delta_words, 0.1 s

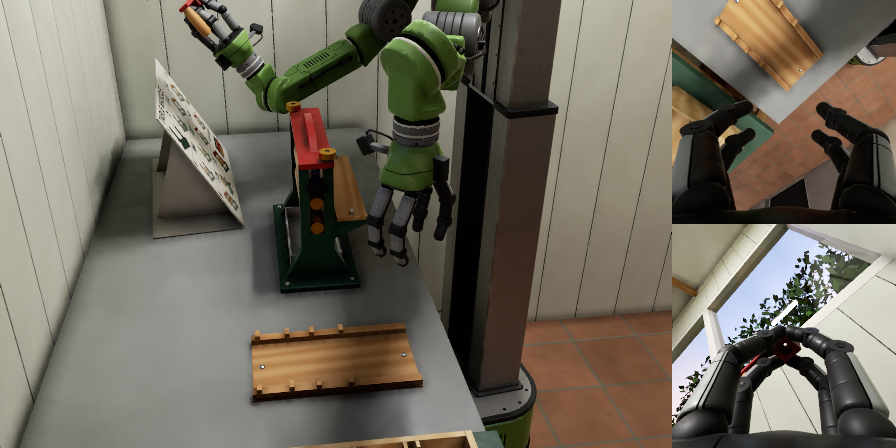R -299 339 1555, -64 -77 2, -56 47 68, 0, tips 19 -4 144, 18 9 145, -18 7 145, -18 -5 145. L 97 506 861, 0 100 0, 65 0 76, 70, tips 19 43 146, 18 -43 146, -18 -43 146, -18 43 146. Base. Camera 763, -1 49 87, 100 1 0

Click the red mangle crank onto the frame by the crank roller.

R right 22 down 40 near 10 tipaway 17 ccw 1 tipleft 6t497521486i503467478m503466476r503532478 L right 0 open 1t500500500i500499500m500499500r500500500 B500500500
